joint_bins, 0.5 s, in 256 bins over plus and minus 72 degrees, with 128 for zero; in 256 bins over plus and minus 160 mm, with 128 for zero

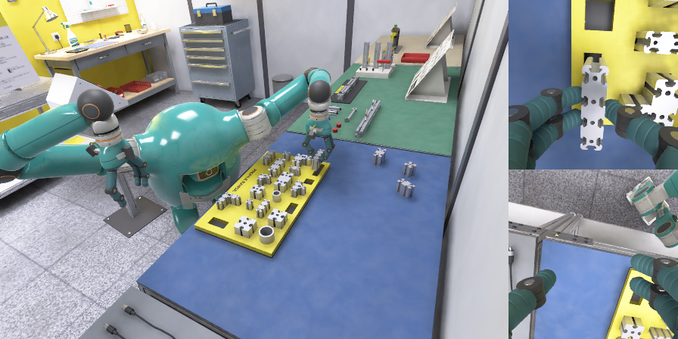R joints 156 89 -74 122 -48 108 112, 356 -218 211, 0 1 -100, -79 62 0, 67, tips 0 -43 146, 12 41 147, -12 41 147. L joints 128 136 -72 139 -62 98 -109, 287 394 81, 0 -1 -100, -80 -60 1, 15, tips 0 16 144, 12 -16 146, -12 -16 146. Torso joints 257. Base. Camera 1081 -128 655, -79 27 -55, 39 91 -11

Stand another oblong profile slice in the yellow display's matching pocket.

128 128 128 128 128 128 128 137 128 128 128 128 128 128 128 128 128 127 129 125 129 126 125 126 0 128 127 128 128 128 128 128 128 128 128 128 128 128
